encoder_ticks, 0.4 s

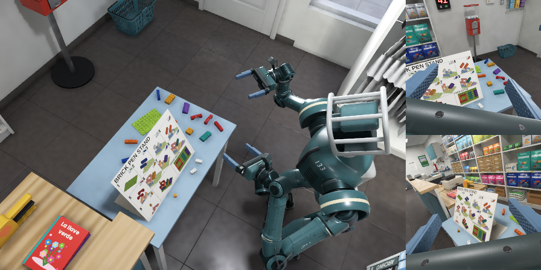R joints 18 47 38 142 -104 76 15, 391 -302 392, 92 39 -7, 39 -92 -3, 110. L joints 62 28 -26 129 -122 74 6, 446 31 402, 63 -75 -20, -77 -56 -31, 110. Torso joints 320. Base. Camera 634 629 1447, -5 -54 -84, -100 1 5
2253,2581,2483,3669,859,2909,2214,110,2755,2364,1749,3518,661,2893,2122,110,320,0,0,2048

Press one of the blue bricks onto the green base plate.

2252,2580,2485,3670,861,2910,2213,110,2756,2364,1749,3518,660,2894,2123,110,320,-20,-66,2108
